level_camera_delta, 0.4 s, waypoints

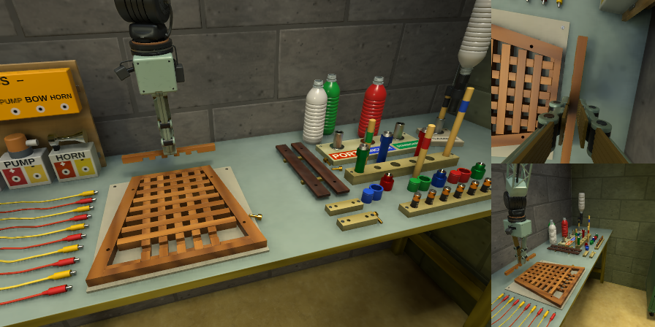R -210 340 698, -2 100 9, -27 -9 96, 15. Base. Camera 429, -1 50 87, 100 2 0

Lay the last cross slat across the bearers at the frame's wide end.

R540501355494500499485 B500500500
